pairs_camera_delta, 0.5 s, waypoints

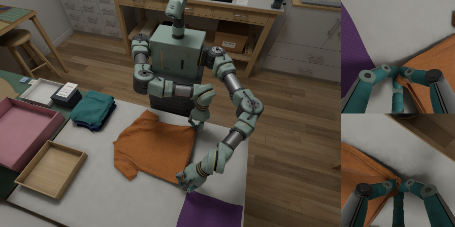R 143 76 956, -5 70 71, 95 24 -17, 0, tips 0 -10 145, 4 3 142, -5 4 143. L 53 311 784, -46 60 66, -87 -46 -18, 0, tips 0 10 143, 6 -2 143, -4 -3 141. Base. Camera 863, 0 -59 -81

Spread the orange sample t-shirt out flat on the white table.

R: position x=+2 y=+5 z=+6 rotation rx=+0.1 ry=+0.2 rz=-0.1 grip=+28 thumb thumb_x=+0 thumb_y=+26 thumb_z=-18 index index_x=-27 index_y=-15 index_z=-25 middle middle_x=+27 middle_y=-17 middle_z=-25 | L: position x=+4 y=+6 z=+5 rotation rx=-0.1 ry=+0.5 rz=-0.3 grip=+24 thumb thumb_x=+0 thumb_y=-22 thumb_z=-15 index index_x=-27 index_y=+14 index_z=-24 middle middle_x=+24 middle_y=+14 middle_z=-23 | base forward=+0 left=-1 turn_left=+0.0
